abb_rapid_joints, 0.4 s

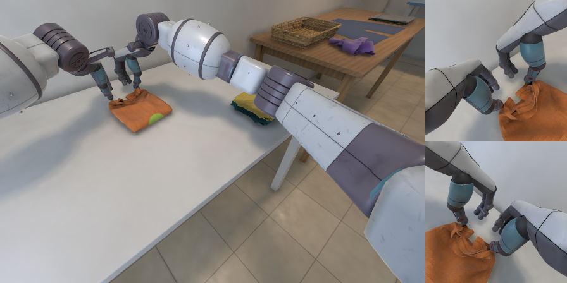R joints 109 28 -59 66 72 -59 0, 1011 -99 855, 6 16 -99, 85 52 14, 30, tips 21 33 153, 30 83 155, 6 83 155. L joints 123 24 -87 77 52 -61 63, 987 -9 855, 12 -11 -99, -99 2 -13, 29, tips 21 -33 153, 30 -83 154, 6 -83 154. Torso joints 271. Base. Head -30 46. Camera 250 -40 1220, 60 -35 -72, -50 -86 0
T_ROB_R: MoveAbsJ [109.1,27.8,-58.6,66.2,71.8,-58.9,0.4], vmax, fine, tool0;
T_ROB_R: g_MoveTo 29.8;
T_ROB_R: Set_thumb [21.1,32.7,153.2];
T_ROB_R: Set_index [30.1,82.7,154.8];
T_ROB_R: Set_middle [5.8,83.0,154.6];
T_ROB_L: MoveAbsJ [123.2,23.7,-87.1,77.2,51.8,-61.1,63.1], vmax, fine, tool0;
T_ROB_L: g_MoveTo 29.1;
T_ROB_L: Set_thumb [20.7,-33.2,153.3];
T_ROB_L: Set_index [29.5,-82.7,154.2];
T_ROB_L: Set_middle [5.6,-82.8,154.4];
Set_torso [270.8];
Set_base [0.0,0.0,0.0];
Set_head [-30.1,45.9];

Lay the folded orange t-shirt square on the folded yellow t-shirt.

T_ROB_R: MoveAbsJ [110.0,27.1,-58.4,65.0,72.0,-59.4,0.0], vmax, fine, tool0;
T_ROB_R: g_MoveTo 30.0;
T_ROB_R: Set_thumb [21.4,33.1,153.3];
T_ROB_R: Set_index [30.0,83.1,154.8];
T_ROB_R: Set_middle [5.8,83.1,154.6];
T_ROB_L: MoveAbsJ [123.7,23.4,-86.5,76.1,52.6,-61.2,61.9], vmax, fine, tool0;
T_ROB_L: g_MoveTo 28.9;
T_ROB_L: Set_thumb [20.9,-33.2,153.3];
T_ROB_L: Set_index [29.5,-82.8,154.2];
T_ROB_L: Set_middle [5.6,-82.9,154.3];
